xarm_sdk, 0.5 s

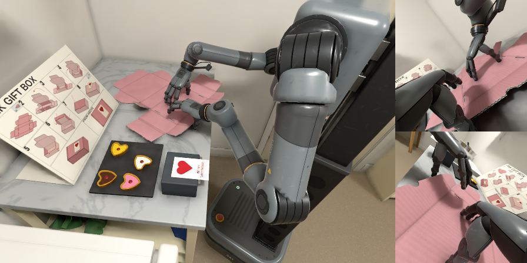R 526 -14 16, 3 3 -100, 5 100 3, 96, tips 17 -13 121, 29 107 123, 6 107 124, -18 106 121. L 412 106 44, 41 -3 -91, -91 4 -41, 96, tips 17 12 122, 29 -105 124, 6 -106 124, -18 -106 121. Base. Camera 33 660 646, 35 -61 -71, -84 -55 6
right.set_servo_cartesian([525.6, -14.4, 16.0, 178.2, 1.9, 177.3])
right.set_gripper_position(850)
right.move_thumb(16.6, -13.0, 120.6)
right.move_index(29.1, 106.6, 123.2)
right.move_middle(5.6, 107.1, 124.3)
right.move_ring(-17.9, 106.4, 121.5)
left.set_servo_cartesian([412.4, 106.4, 43.5, -155.7, -0.4, -92.9])
left.set_gripper_position(850)
left.move_thumb(17.0, 11.8, 122.1)
left.move_index(29.0, -105.3, 123.6)
left.move_middle(5.6, -105.9, 124.5)
left.move_ring(-17.9, -105.5, 120.7)
base.move(0.0, 0.0, 0.0)

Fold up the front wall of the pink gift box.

right.set_servo_cartesian([519.5, -19.4, -6.1, 180.4, 0.1, 178.3])
right.set_gripper_position(780)
right.move_thumb(16.2, -7.8, 121.5)
right.move_index(29.0, 106.8, 123.5)
right.move_middle(5.6, 87.5, 127.4)
right.move_ring(-17.6, 106.6, 121.4)
left.set_servo_cartesian([458.0, 104.4, 73.8, -158.2, -0.2, -93.0])
left.set_gripper_position(793)
left.move_thumb(16.4, 3.3, 124.6)
left.move_index(28.7, -99.6, 125.5)
left.move_middle(5.6, -104.1, 125.6)
left.move_ring(-16.7, -97.4, 120.7)
base.move(0.1, 0.0, 0.0)
